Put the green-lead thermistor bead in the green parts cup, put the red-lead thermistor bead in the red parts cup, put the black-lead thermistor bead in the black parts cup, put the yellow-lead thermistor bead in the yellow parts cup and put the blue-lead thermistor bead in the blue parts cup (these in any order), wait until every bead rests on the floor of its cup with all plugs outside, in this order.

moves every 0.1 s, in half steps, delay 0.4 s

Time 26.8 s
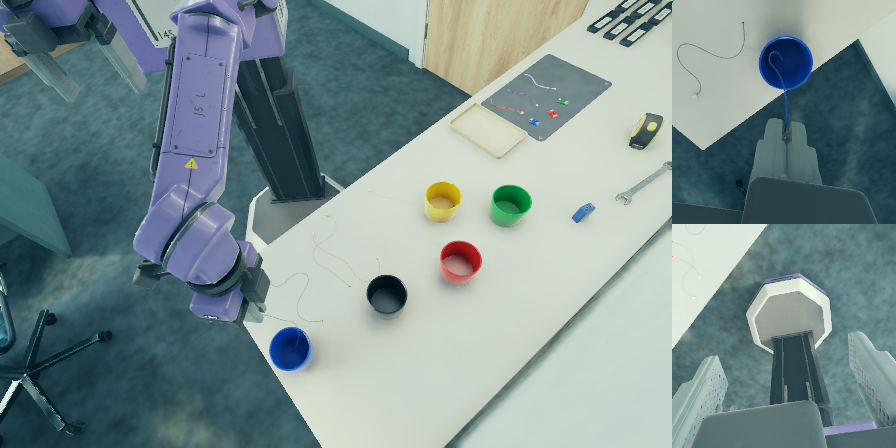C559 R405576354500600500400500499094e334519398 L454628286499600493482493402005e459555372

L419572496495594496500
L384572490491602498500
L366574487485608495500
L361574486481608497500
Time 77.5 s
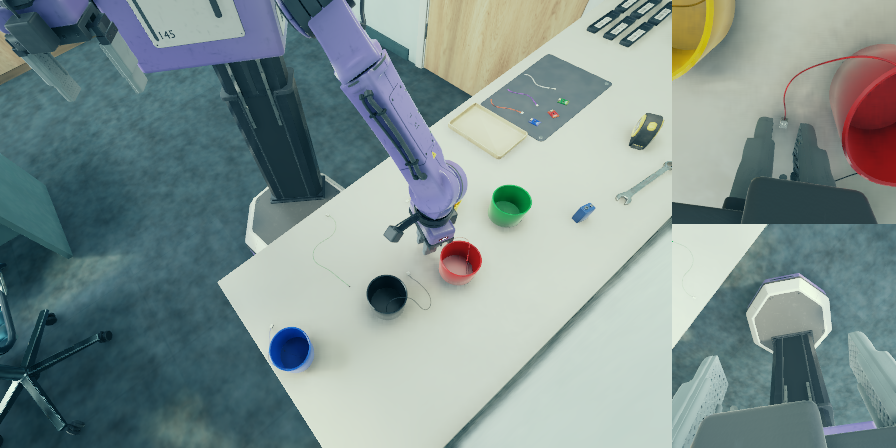C559 R406576354500600500400500499094e334519398 L524677335500600500532500405026e483557370

hold
hold
hold
L500498500
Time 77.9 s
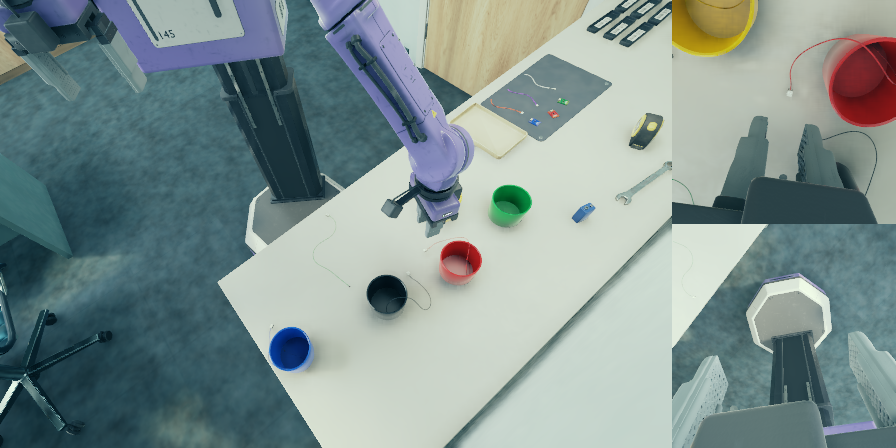C559 R405576354500600500400500499094e334519398 L523659337500600499532499405026e479544375

hold
hold
hold
L492500503
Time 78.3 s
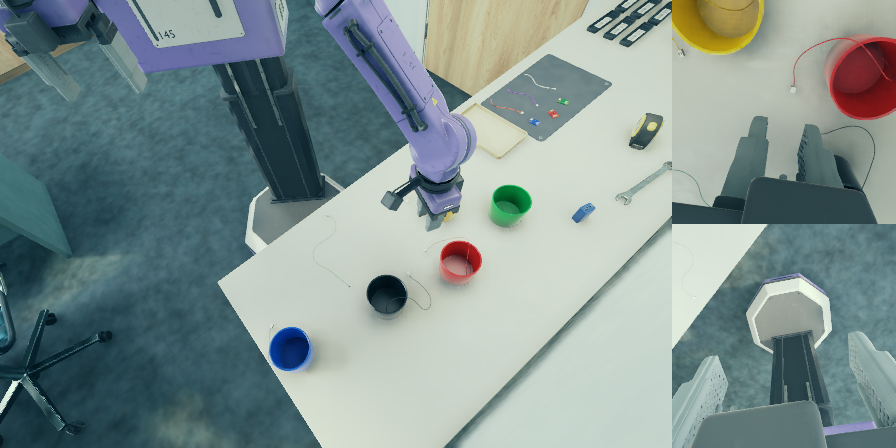C559 R405576354500600500400500499094e334519398 L523656337500600500532500405026e478542376

L481500510500502500500
L460500518501506498500e468488507
L442500527501510498500e457482510
L430500532501512498500e450476515
L426500534500512500500e453474518
L437500530500510500500
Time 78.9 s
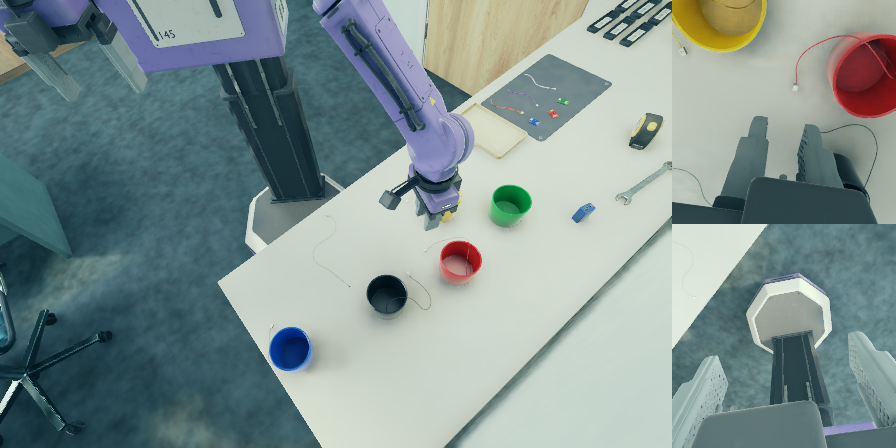C559 R405576354500600500400500499094e334519398 L523656338500600500532500405026e478541376

L452500525
hold
L486500507502502501500
L495500503
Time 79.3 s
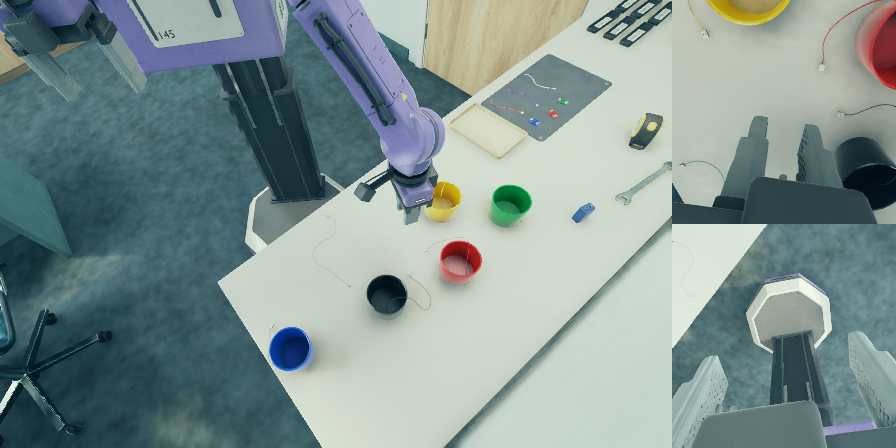C559 R405576354500600500400500499094e334519398 L512656342501600500526500403026e471538378

hold
hold
hold
L490506505500508500500
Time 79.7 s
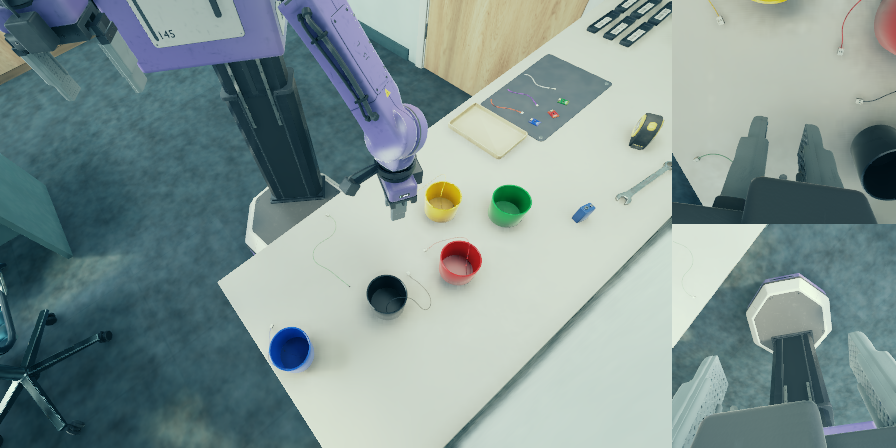C559 R405576354500600500400500499094e334519398 L508656345501600500524500403026e468536380

L478514510500518500500
L456528520500534500500
L433542529500552500500
L411556539499570502500
L393566547499584502500
L382572554499590502500
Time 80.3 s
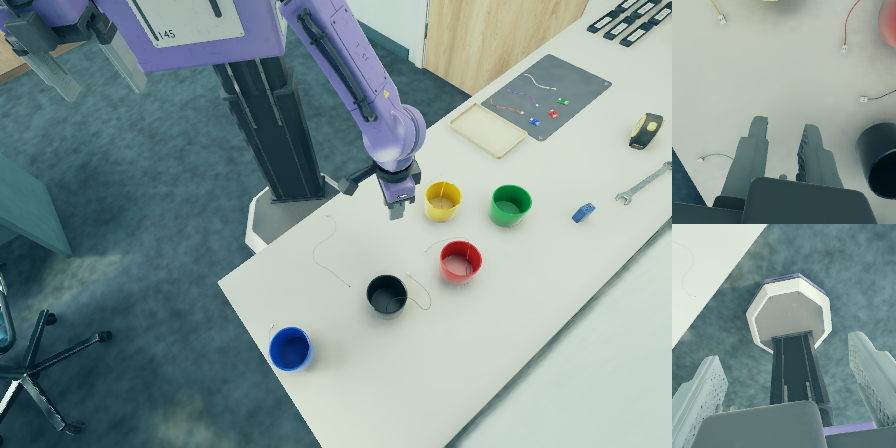C559 R405576354500600500400500499094e334519398 L506657345500600501521501402026e467536380

L379576557500592500500
L386572552500584500500
L397564546500570500500
L419550536499552502500
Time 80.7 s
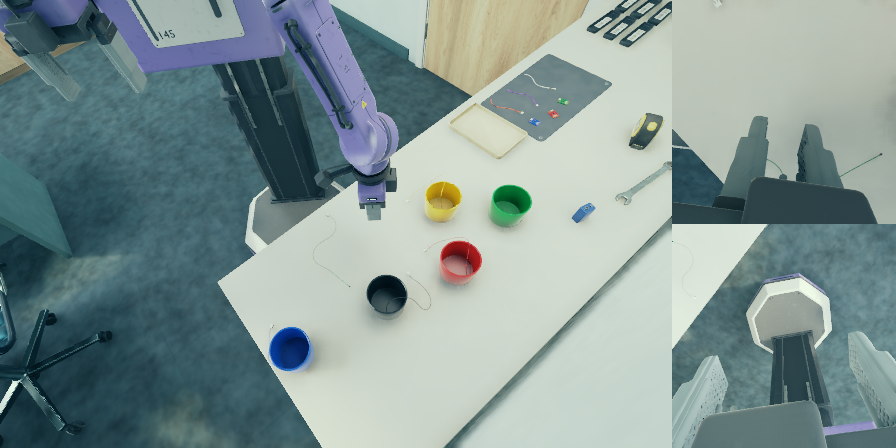C559 R405576354500600500400500499094e334519398 L495664350500600500490500400026e467536380

L441536525499534502500
L466522518
hold
L493504505
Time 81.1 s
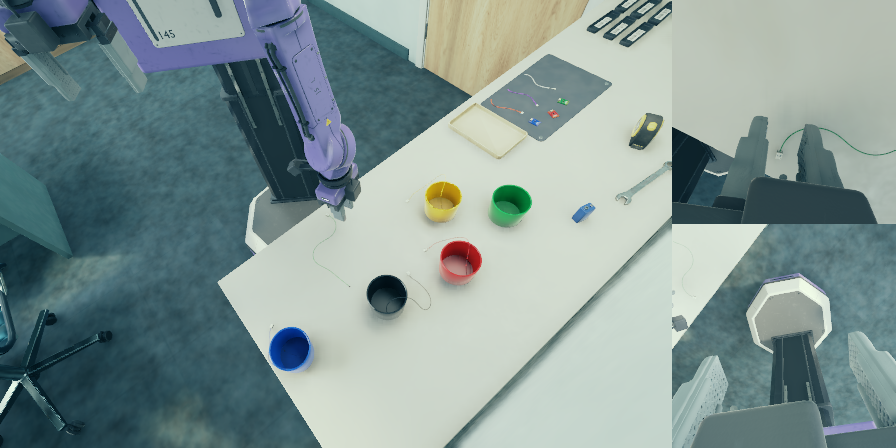C559 R405576354500600500400500499094e334519398 L478675358501600500448501415026e466539378

hold
hold
L495510503
L489520506501498498500
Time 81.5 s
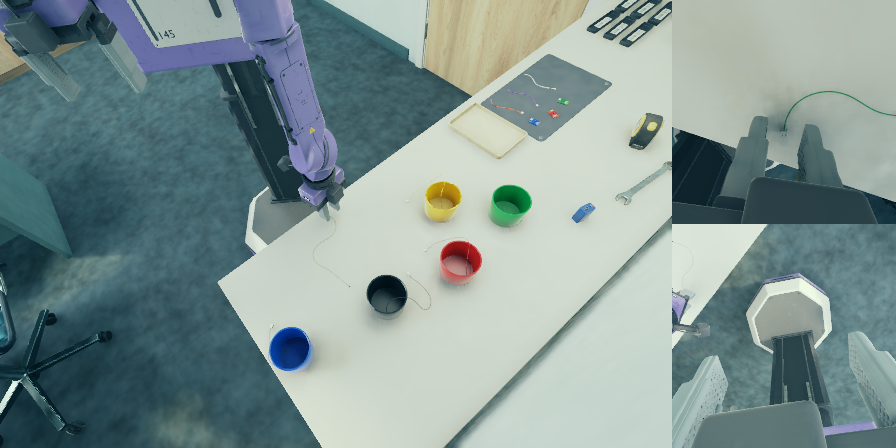C559 R405576354500600500400500499094e334519398 L471680361500600500436500423026e466542376

L488528508
L489526506501496498500
L493518505500498500500
L497510500500498500474
hold
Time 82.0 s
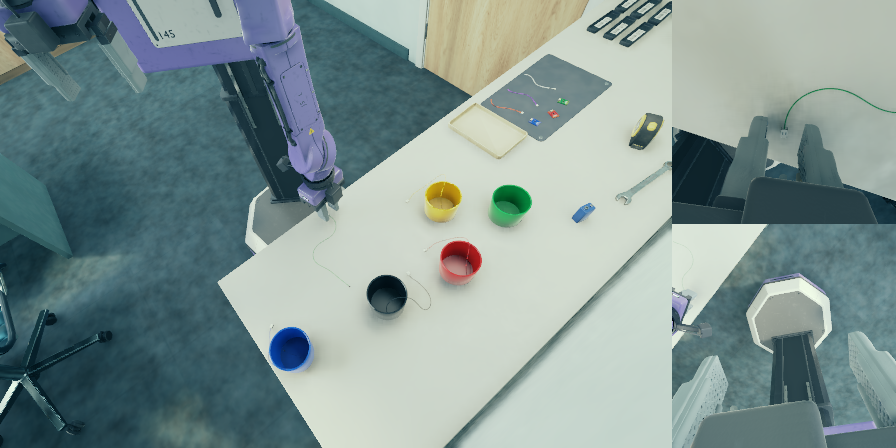C559 R405576354500600500400500499094e334519398 L470681362500600500436500423026e466543376

hold
hold
L500498500
L498488496
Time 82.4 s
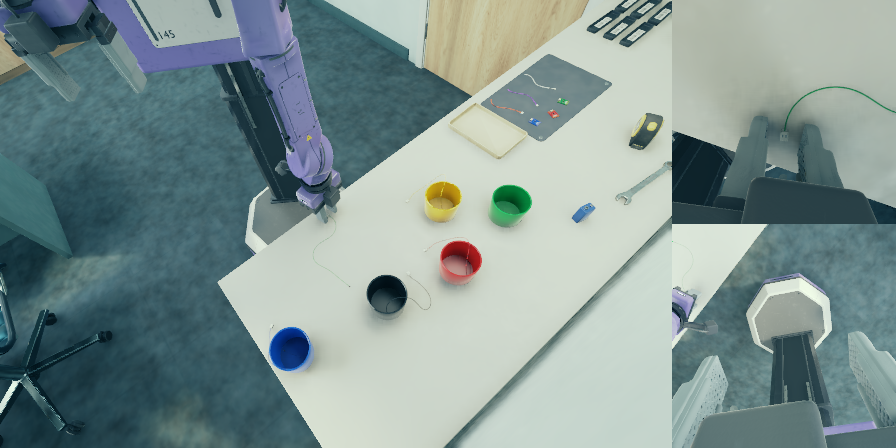C559 R405576354500600500400500499094e334519398 L468684362501600500437501422017e465546374

L495474490
L490446475
L483420459
L473394437e432432560
L469378420e448430563
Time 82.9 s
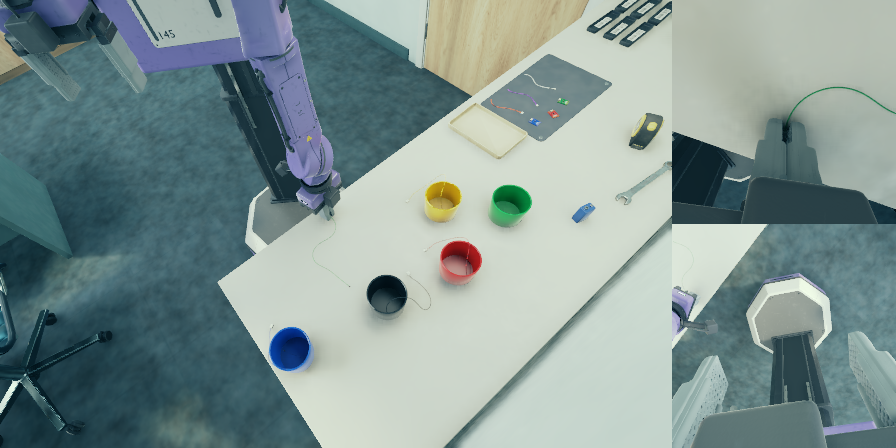C559 R405576354500600500400500499094e334519398 L468684362501600500437501422005e465546374

L472368404500498500500e477432557
L483366395e512440545
L503368389e539448531
L523370388500496500500e548460521
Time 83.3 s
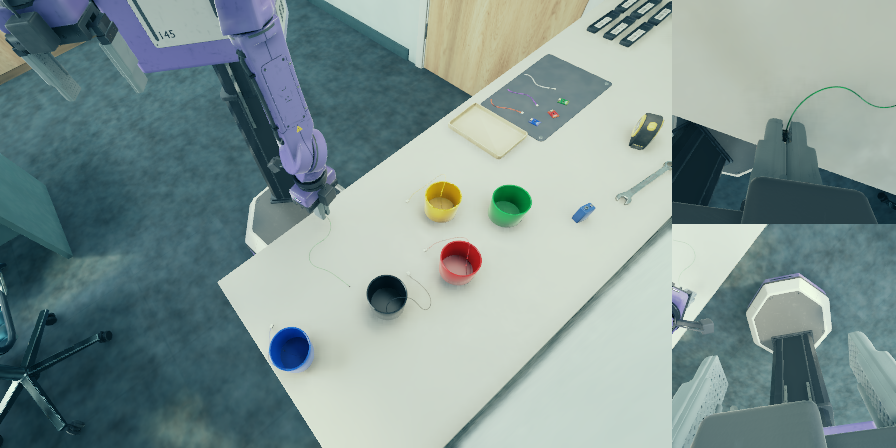C559 R405576354500600500400500499094e334519398 L466674357500600500437500422005e457539380

L538370392
L546366402
L541358422500496500500
L537352442
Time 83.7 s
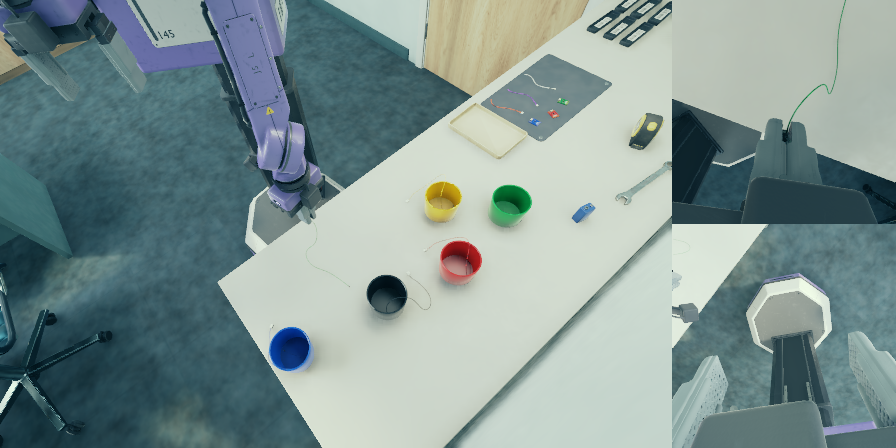C559 R405576354500600500400500499094e334519398 L463655342500600500438500422005e456529387

L532354469500496500500
L535366490501496498500
L546396511501496498500
L560426523501496498500
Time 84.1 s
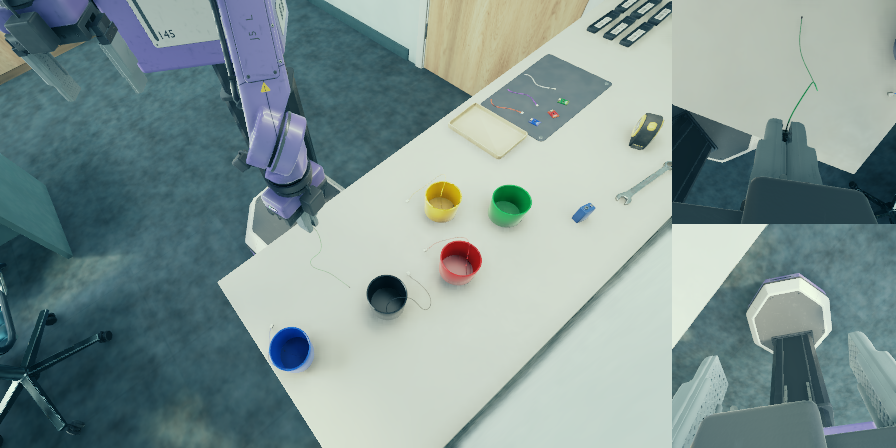C559 R405576354500600500400500499094e334519398 L468635327500600500439500421005e462525390

L579458534500496500500e526474534
L598480540500496500500e530478529
L618492550500496500500e540482527
L634496556500496500500
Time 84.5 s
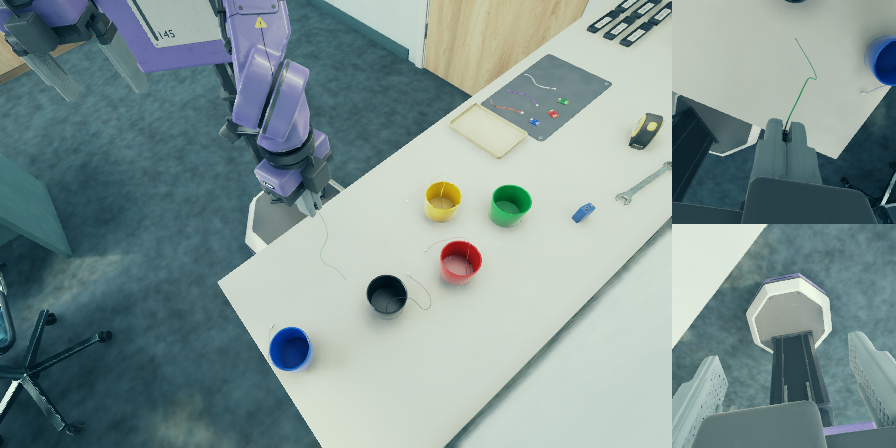C559 R405576354500600500400500499094e334519398 L474615324500600500441500419005e465519397

L648498562500496500500
L658500568501496498500
L662500569501496498500
L664500571501496498500
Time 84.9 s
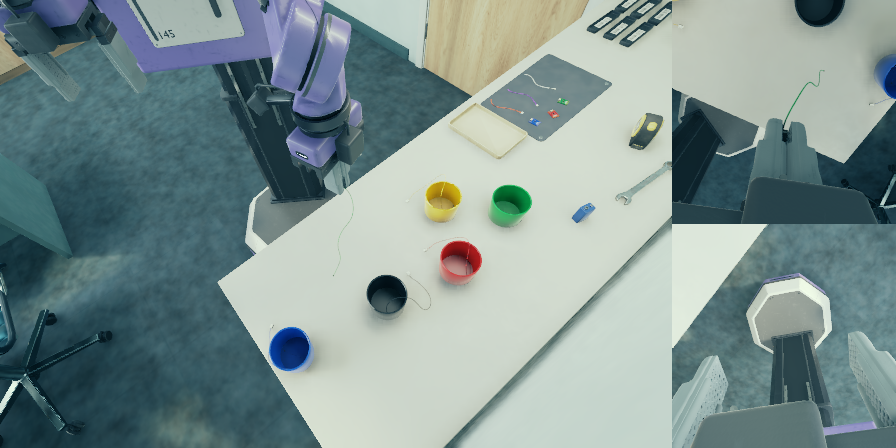C559 R405576354500600500400500499094e334519398 L487609329500600500442500418005e470515401

L665500569501496498500
L664500571501496498500
L658502568
L649500563501496498500
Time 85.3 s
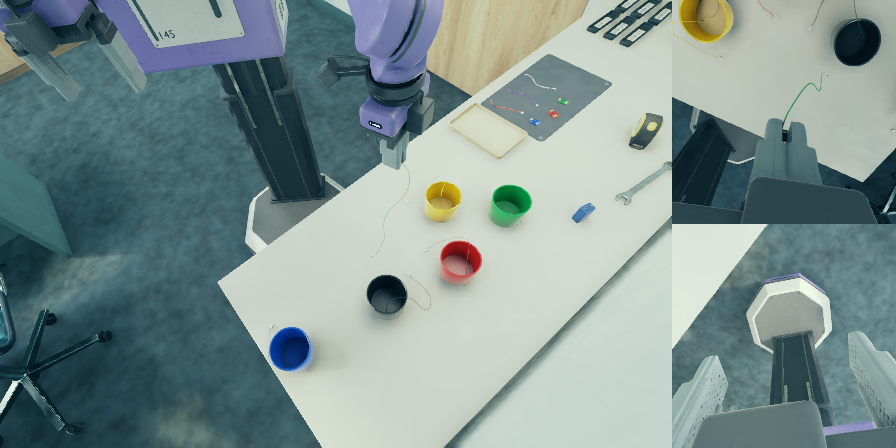C559 R405576354500600500400500499094e334519398 L509609338500600500444500417005e480513406

L633500557
L618500550
L597500541498498499500
L577500533
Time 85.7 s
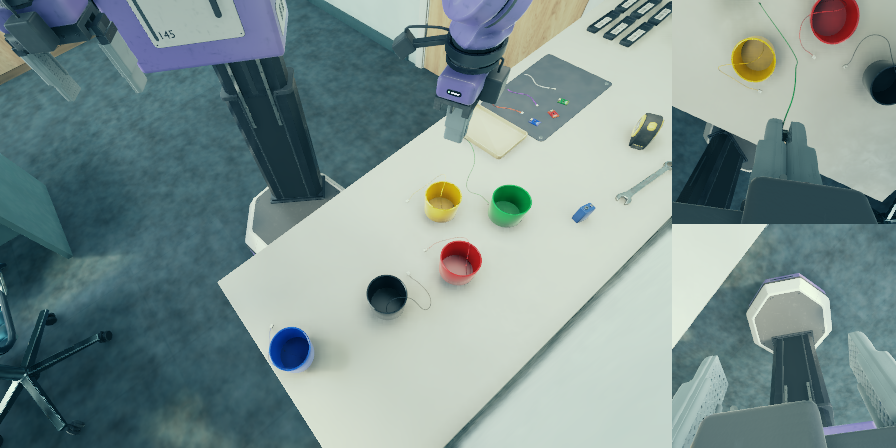C559 R405576354500600500400500499094e334519398 L534609349500600500446500416005e492513409

L556498524498498499500
L539498516e512508495
L522500508
L512500505
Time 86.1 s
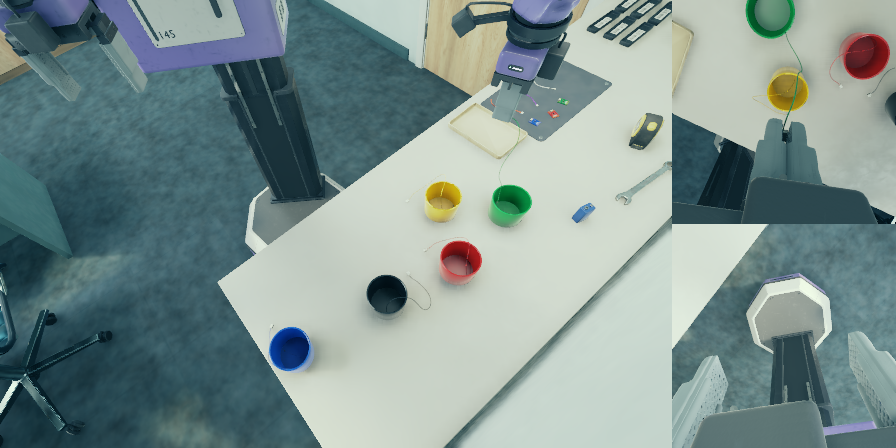C559 R406576354500600500400500499094e334519398 L553609357500600500447500415005e502516412

L504500501501500498500
hold
hold
hold
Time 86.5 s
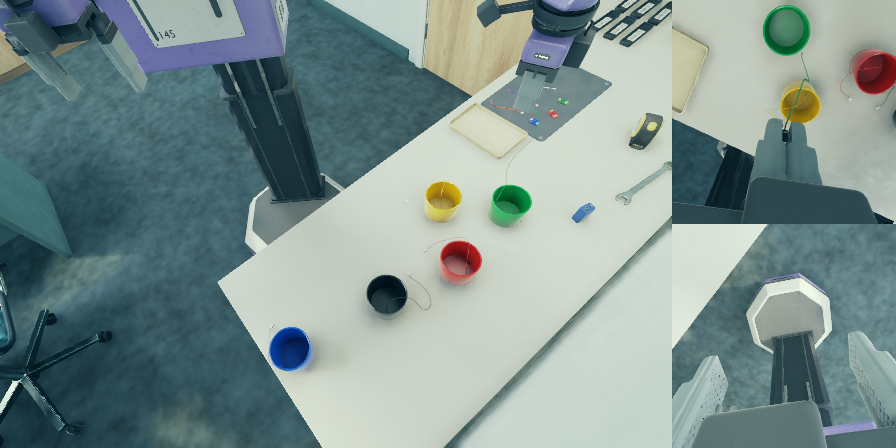C559 R406576354500600500400500499094e334519398 L560609360500600500448500415005e505517412

hold
hold
hold
hold
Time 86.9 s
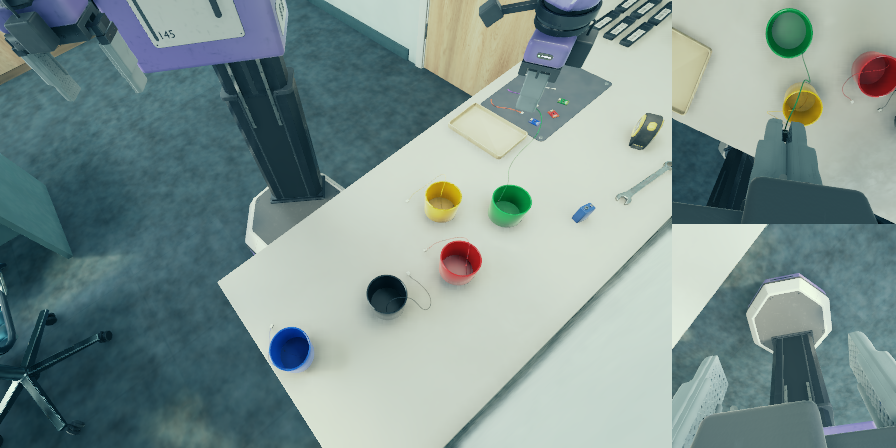C559 R405576354500600500400500499094e334519398 L561609360501600500448500415005e505517412

hold
hold
hold
hold
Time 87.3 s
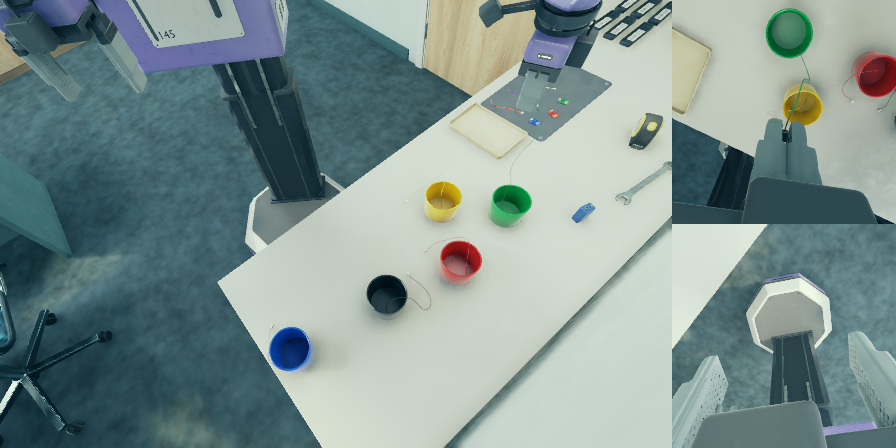C559 R405576354500600500400500499094e334519398 L561609360501600500448501415005e505517412

hold
hold
L500500503499500502500
L502500507
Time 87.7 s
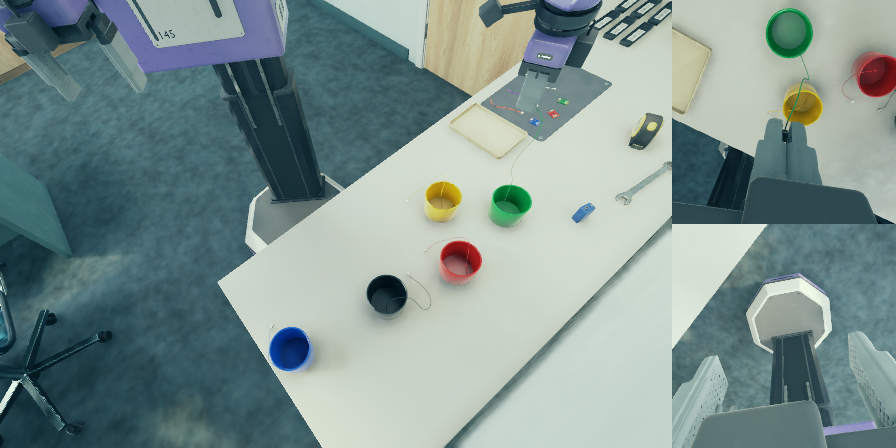C559 R405576354500600500400500499094e334519398 L561609360501600500448501415005e505517412

L504500511
L507502514e496498499
L507512517500502500500e494500489
L508528515500504500500e499506483
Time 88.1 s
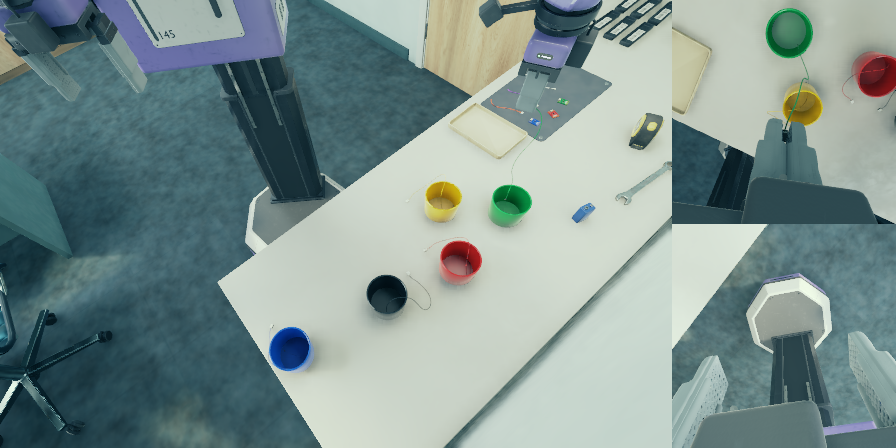C559 R405576354500600500400500499094e334519398 L561609360501600500448500415005e505517412

L515554510500508500500
L527578502500514500500
L552594489500520500500
L578598475500526500500
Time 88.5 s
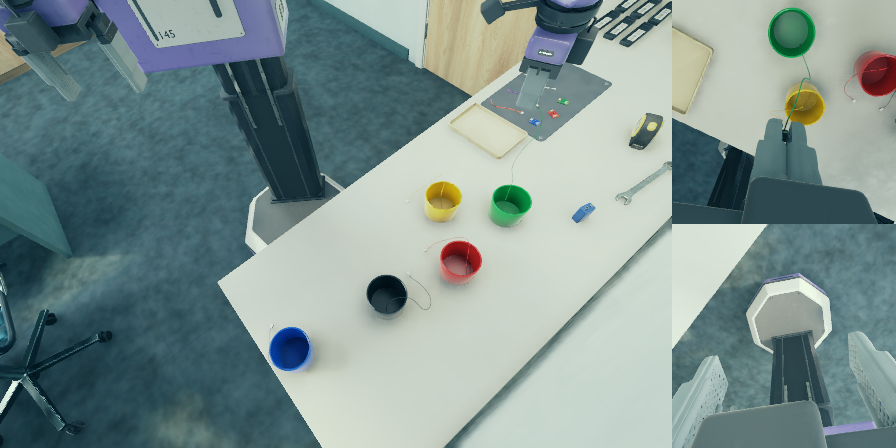C559 R405576354500600500400500499094e334519398 L561609362500600500448500415005e505517412

L606590460500530500500
L623580453498534499500
L613570458498540499500
L586566471497550497500
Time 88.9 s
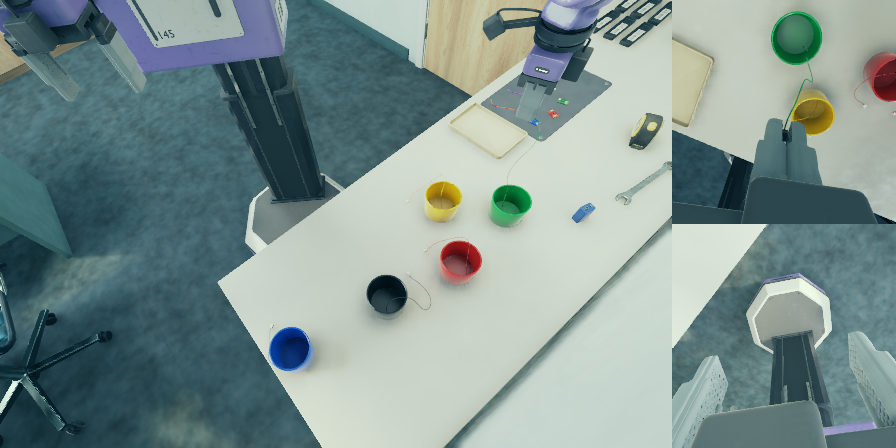C559 R405576354500600500400500499094e334519398 L565619363500600500443500418005e509521409

L534566495497566497500
L480566514497580497500
L429568533498594499500
L394570546498604499500
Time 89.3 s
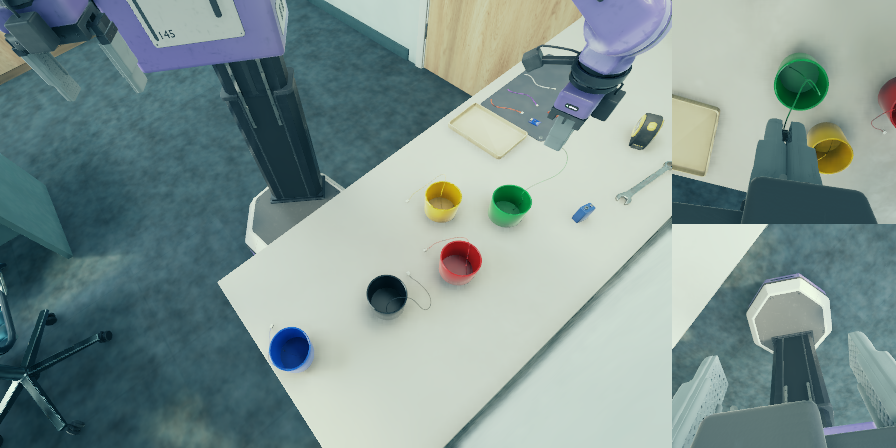C559 R406576354500600500400500499094e334519398 L580632356498600501430499429005e523537403

L373572554500608500500
L371572557500610500500
L381576555500608500500
L400580551500606500500
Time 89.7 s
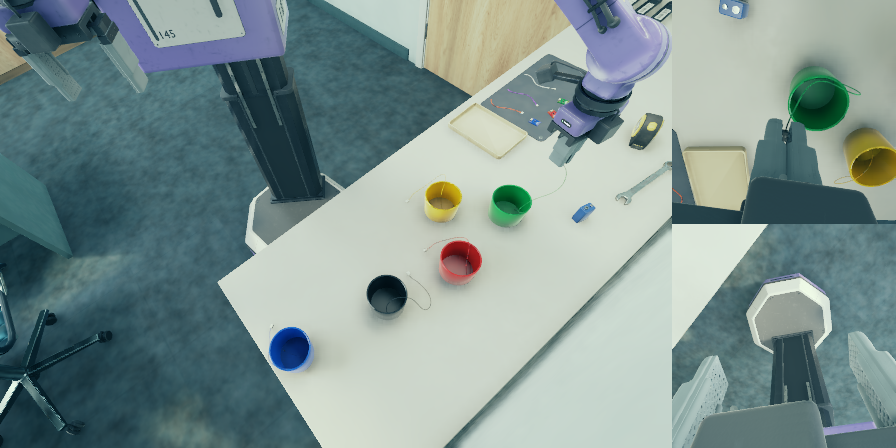C559 R406576354500600500400500499094e334519398 L582642357500600500409500459005e528543404

L439592545500598500500
L480600535500588500500
L523610528499578502500
L552612519499566502500
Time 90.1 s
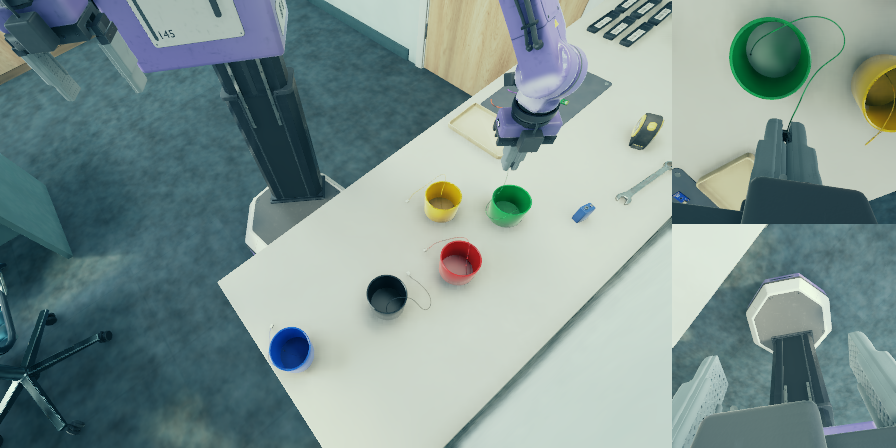C559 R405576354500600500400500499094e334519398 L566652364500600500400500507005e527537409

L559604514500552500500
L553588512498538499500
L537562509498524499500
L523538507
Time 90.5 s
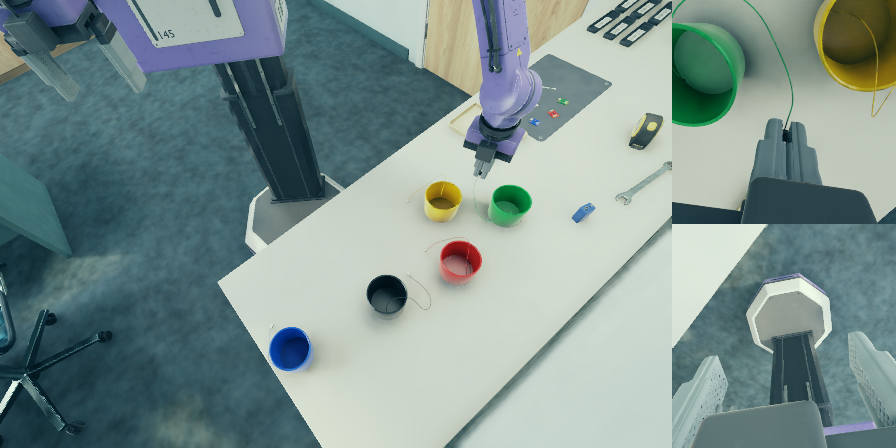C559 R405576354500600500400500499094e334519398 L558667371500600500419500559005e532543411

L511518502
L504508501500502497511
hold
hold
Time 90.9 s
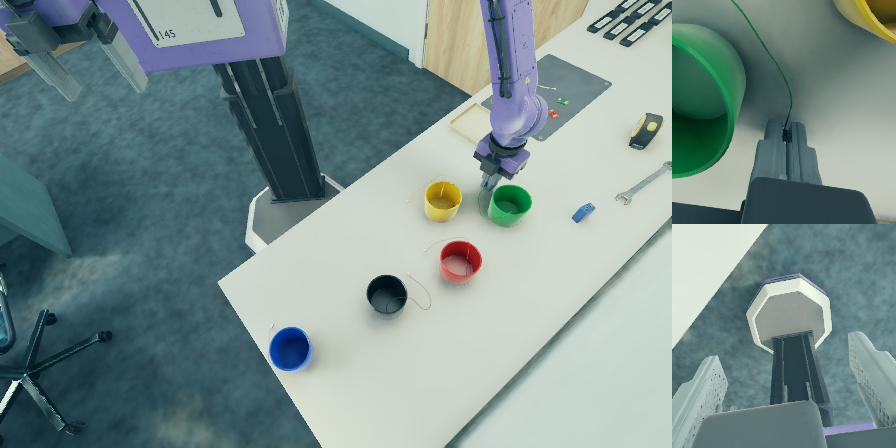C559 R406576354500600500400500499094e334519398 L565682373499600500436499577005e540558413

L500500500500500500500
L500496500
L500486500
L500468500
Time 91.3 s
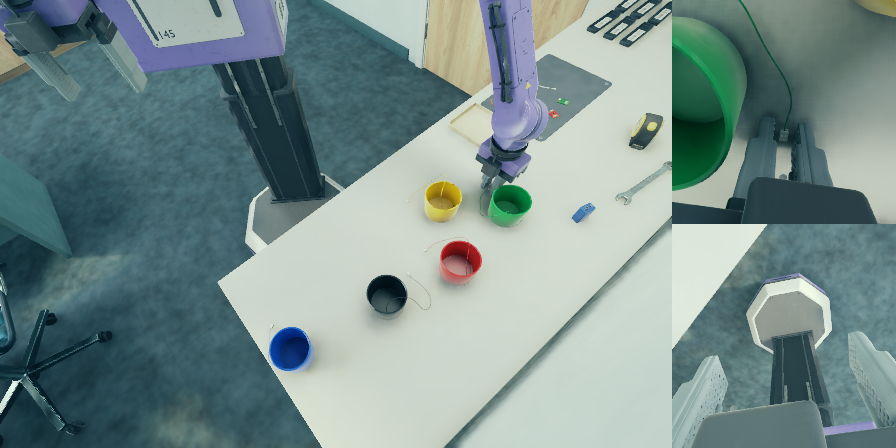C559 R405576354500600500400500499094e334519398 L567684373500600500438500578016e540561414

L501440496
L502410491500504500510
L509388474500510500500e485434524
L517378453500520500500
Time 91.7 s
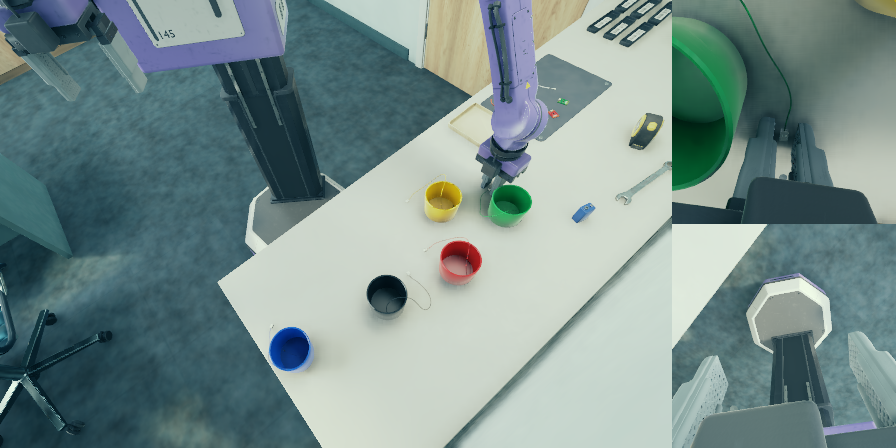C559 R405576354500600500400500499094e334519398 L567684373500600500438500578016e540560414

L528382421502530501500
L538392395502542501500
L545402372502550501500
L548412362500554500500
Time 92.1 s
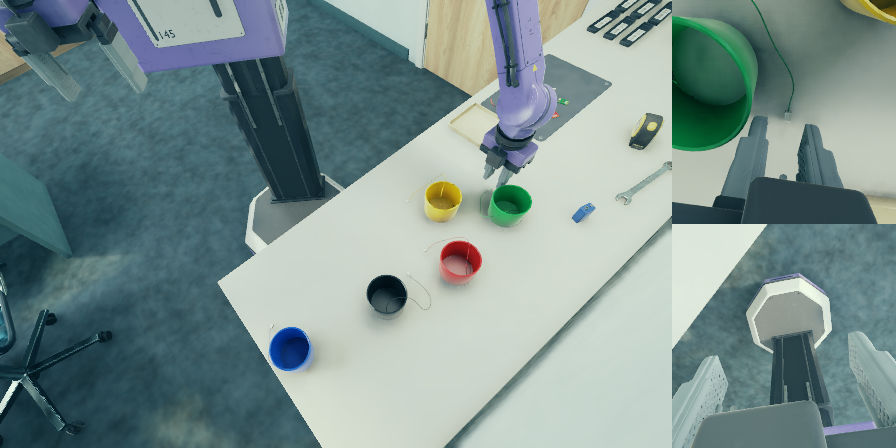C559 R405576354500600500400500499094e334519398 L567673372500600499439501579026e538552416

L547420366500552500500
L541430379498546499500
L530444407497536497500
L519460432497526497500
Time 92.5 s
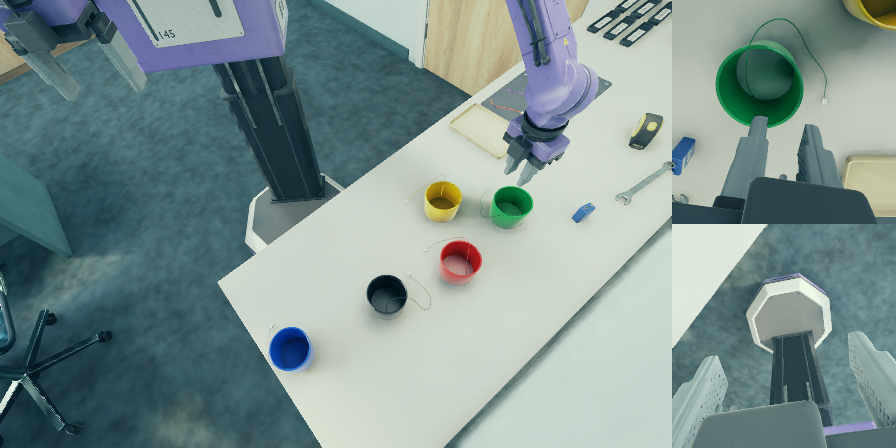C559 R405576354500600500400500499094e334519398 L572656358500600500455500589026e537550415

L511478460497516497500
hold
hold
hold
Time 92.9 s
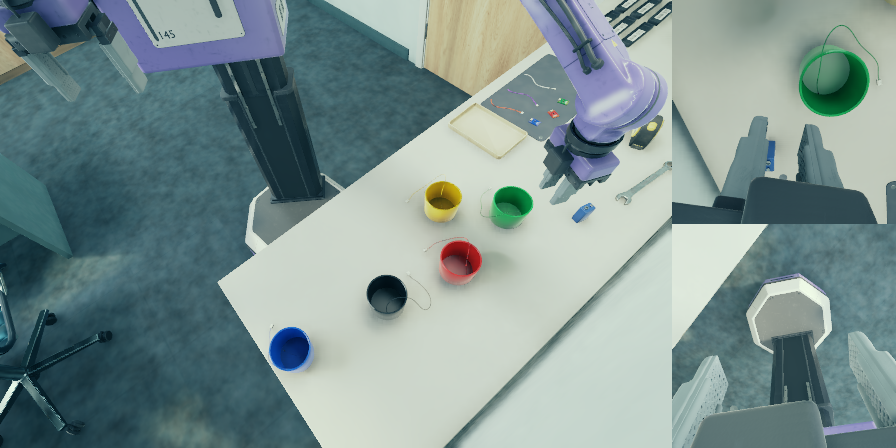C559 R406576354500600500400500499094e334519398 L578646341500600500476500597026e535558404

hold
hold
L492498509500492500512
L483498517502480501523
